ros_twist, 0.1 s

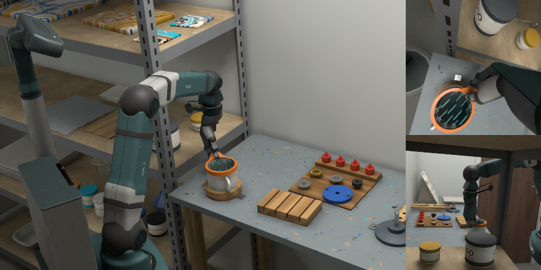R 454 234 102, -7 -60 -80, 8 79 -61, 0, tips 15 39 125, 23 54 125, 7 54 125. Base. Camera -291 -1327 1074, 37 81 -46, 88 -46 -10

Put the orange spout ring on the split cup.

twist: {linear: {x: 0.001, y: 0.022, z: 0.001}, angular: {x: 0.00, y: -0.04, z: 0.04}}
gripper: {position: 0.007}
thumb: {thumb_x: 0.000, thumb_y: -0.025, thumb_z: 0.001}
index: {index_x: 0.002, index_y: 0.023, index_z: 0.000}
middle: {middle_x: -0.002, middle_y: 0.024, middle_z: 0.001}
cmd_vel: {linear: {x: 0.000, y: 0.000}, angular: {z: 0.00}}
